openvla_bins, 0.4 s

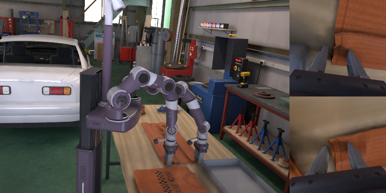R 141 396 1655, -9 94 34, -22 -35 91, 47. L 339 396 1702, -8 94 33, -22 -34 91, 47. Base. Camera 1654, 7 -96 -27

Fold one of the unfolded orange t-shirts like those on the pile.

128 129 128 128 128 128 128 128 130 128 128 128 128 126 128 128 128
